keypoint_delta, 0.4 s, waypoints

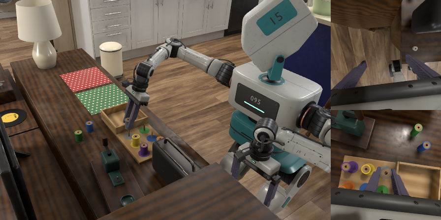R -145 814 1116, -29 94 -20, -55 0 83, 33. L 308 787 700, 0 100 0, -61 0 79, 128. Base. Camera 1659, 2 55 83, 100 -3 0

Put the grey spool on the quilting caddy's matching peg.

R500521499497501506504501496 L500500500
